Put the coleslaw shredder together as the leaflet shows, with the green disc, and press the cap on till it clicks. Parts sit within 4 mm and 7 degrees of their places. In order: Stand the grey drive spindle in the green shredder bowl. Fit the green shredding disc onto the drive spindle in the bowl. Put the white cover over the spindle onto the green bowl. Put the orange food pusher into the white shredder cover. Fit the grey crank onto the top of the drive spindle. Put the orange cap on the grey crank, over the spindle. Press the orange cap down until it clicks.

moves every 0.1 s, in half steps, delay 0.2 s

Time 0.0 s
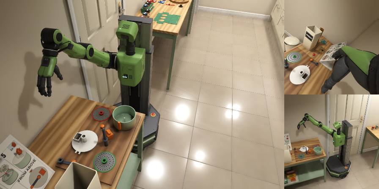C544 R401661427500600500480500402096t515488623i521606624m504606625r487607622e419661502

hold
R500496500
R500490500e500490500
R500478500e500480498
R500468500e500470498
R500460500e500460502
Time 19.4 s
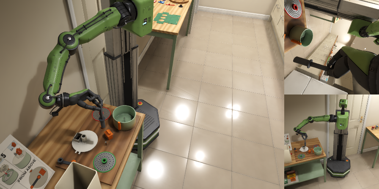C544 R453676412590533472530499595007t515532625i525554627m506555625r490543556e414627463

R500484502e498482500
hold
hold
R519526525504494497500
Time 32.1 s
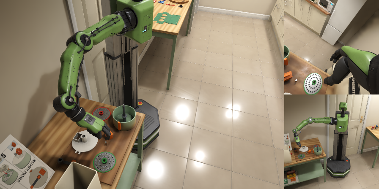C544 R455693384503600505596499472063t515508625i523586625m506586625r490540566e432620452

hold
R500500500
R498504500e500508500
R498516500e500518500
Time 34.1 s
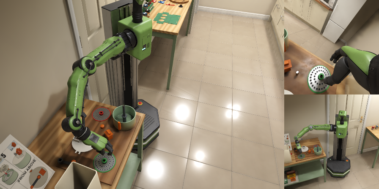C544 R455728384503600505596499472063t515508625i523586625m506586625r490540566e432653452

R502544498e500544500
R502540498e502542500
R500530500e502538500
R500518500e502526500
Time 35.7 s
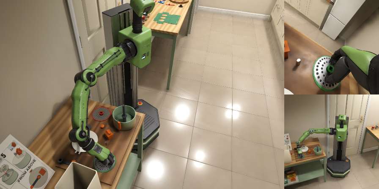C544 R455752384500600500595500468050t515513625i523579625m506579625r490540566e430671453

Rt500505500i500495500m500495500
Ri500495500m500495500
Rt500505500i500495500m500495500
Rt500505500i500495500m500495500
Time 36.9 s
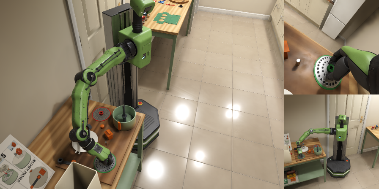C544 R455752384500600499595500468031t515523625i524567626m506570626r490540566e430671452

hold
Rt501505500
Rt500505500
Rt500506500
Rt500503499i500498499m500498499
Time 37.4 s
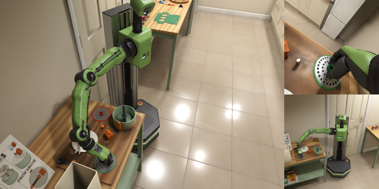C544 R455752384500600499595500468023t515530625i524567626m506570626r490540566e430671452

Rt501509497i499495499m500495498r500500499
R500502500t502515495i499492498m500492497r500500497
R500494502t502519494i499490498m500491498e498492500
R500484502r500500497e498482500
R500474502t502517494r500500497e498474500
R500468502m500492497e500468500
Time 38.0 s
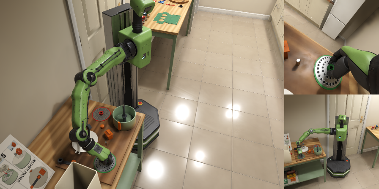C544 R455752384500600500595500468020t515532624i524566625m506568625r490540563e430670452

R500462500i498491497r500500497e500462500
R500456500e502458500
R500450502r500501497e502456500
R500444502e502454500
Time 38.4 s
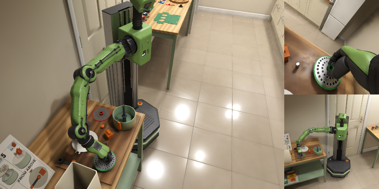C544 R455745384500600500595500468019t515533624i524566626m506568625r490540560e430664453

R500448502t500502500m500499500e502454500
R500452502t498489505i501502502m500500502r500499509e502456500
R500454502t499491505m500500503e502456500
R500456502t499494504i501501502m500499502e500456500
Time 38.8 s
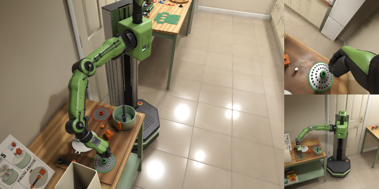C544 R455734384501600500595500469000t516547619i522558623m506561623r490541557e430654452

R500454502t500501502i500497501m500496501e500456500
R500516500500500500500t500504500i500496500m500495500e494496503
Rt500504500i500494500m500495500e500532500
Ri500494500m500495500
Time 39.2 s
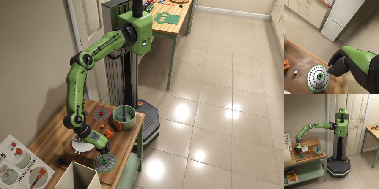C544 R455724384500600500595500469005t515539625i524559626m506559625r490540566e430644452

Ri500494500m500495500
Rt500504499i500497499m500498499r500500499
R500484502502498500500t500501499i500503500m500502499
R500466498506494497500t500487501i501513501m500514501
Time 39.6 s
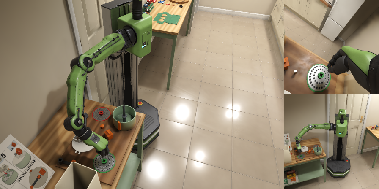C544 R455729384500600500595500468000t515542625i524553626m506553626r490540566e430648452

R499454496508492497500t500471501i501525501m501525501
R500454498506494497500t500470500i501529499m500527500r500500501
R500464502504496497500t500477499i499521499m500520499
Ri499511499
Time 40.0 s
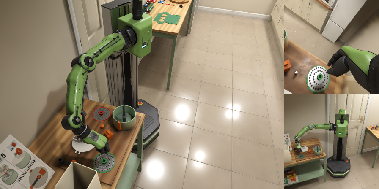C544 R455723384502600503596499472018t515531626i525564627m507566626r490540565e432647452

hold
hold
R500500500
hold
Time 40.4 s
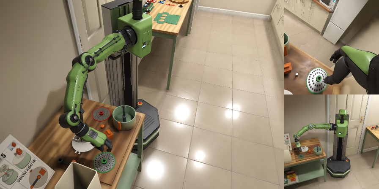C544 R455718384503600505596498474061t515509625i524585626m507585625r490540566e433646452

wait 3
R498502500
R498514500e500512500
R500530500e500530500
R500546500e500542500
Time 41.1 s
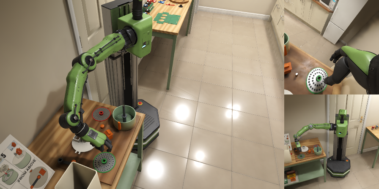C544 R455718384503600505596499473062t515508625i524585626m507586625r490540566e432646452

R502554498e500546500
R500554500e500546500
R500548500e500546500
R500546500e500544500
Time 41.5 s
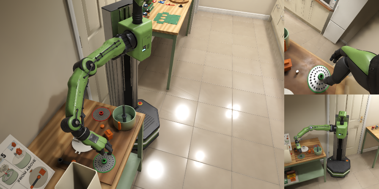C544 R455728384503600505596499473062t515508625i524585626m507586625r490540566e432655452

R502544498e500544500
R502540498e502544500
R500530498e504540499
R500514500
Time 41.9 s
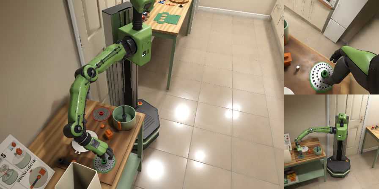C544 R455738384503600504596499473062t515508625i524585626m507586625r490540566e432665452

R500502500
hold
hold
hold
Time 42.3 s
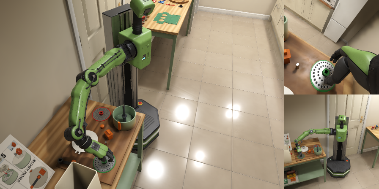C544 R455742383503600505596498473062t515508625i524585626m507586625r490540566e433670452

R502530500496502503500t500502500i500499500m500497500
R502554502493506505500t500505500i500496500m500495500
R500550502492506503500
R500534502494502503500t500504500i500496500m500495500
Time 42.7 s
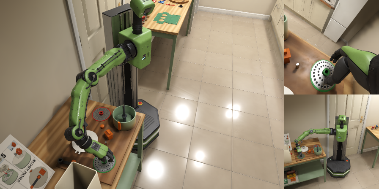C544 R455744384502600504596499473062t515508625i524585626m507585625r490540566e432670452

R502516502t500504500i500495500m500495500
R502504500498500500500i500495500m500495500
R500504500t500504500i500495500m500495500
Rt500504500i500494500m500495500
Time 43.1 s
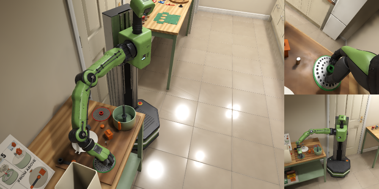C544 R455752384500600500596500470051t515514625i524581626m507579625r490540566e431672452

Ri500494500m500495500
Rt500505500i500494500m500495500
Rt500505500i500493500m500495500
Rt500505500m500495500
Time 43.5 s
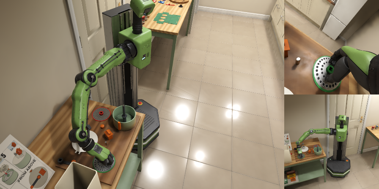C544 R455752384500600499595500470042t515517625i524576626m507572625r490540566e431672452

Rt500506499i499492499m500495500
Rt500506500i499492499m500495500
Rt500502500i500492499m500495500
Rt500500499m500495500
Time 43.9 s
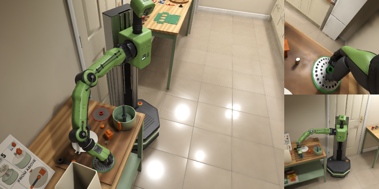C544 R455752384500600499595500470032t515522625i524572626m507566625r490540566e431672452

Rt500499500i500495500m500495500
Ri500496500m499500500
Ri500495500m500501500
Ri500495500
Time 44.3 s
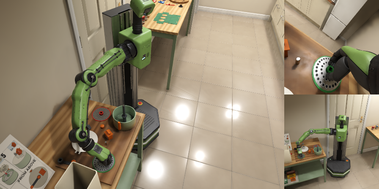C544 R455752384500600499595500470025t515523624i524564625m507561626r490540566e431672452

Ri500495500
Rt500506499i499498499m500497499r500500499
Rt501513497i499496498m499494498r500500497
Rt501520495i498494497m499492497
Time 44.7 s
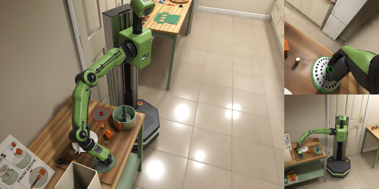C544 R455752384500600499595500470023t515522625i524559626m507562626r490540566e431672452

Rt502519495i498492497r500500497
R500498500m500492496r500500497
R500492500r500500497e500490500
R500484500m500492497r500500497e500480500
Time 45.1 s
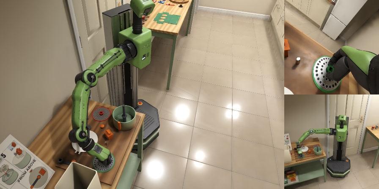C544 R455752384500600499596500470020t515525624i523560625m506561625r490540563e431672452

R500474502t501518496r500500497e500474500
R500468502e500468500
R500460500r500501497e500462500
R500454500e502458500
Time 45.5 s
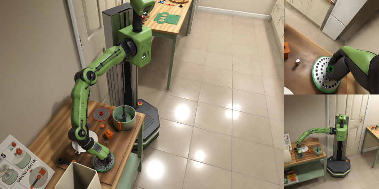C544 R455748384500600499596500470020t515525624i523560625m506560625r490540559e431669452

R500450502e502454500
R502444502i499491497r499501499e502452500
R502448502e502454500
R500452502e502456500
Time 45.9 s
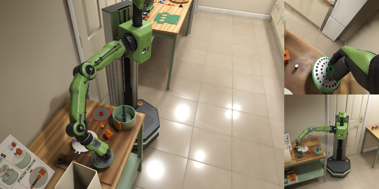C544 R455738384500600500596500471020t515525624i523560625m506561625r490541557e431660452

R498452502r500501499e500456500
R498454502e500456500
R500456502e500456500
R501452504e502456500
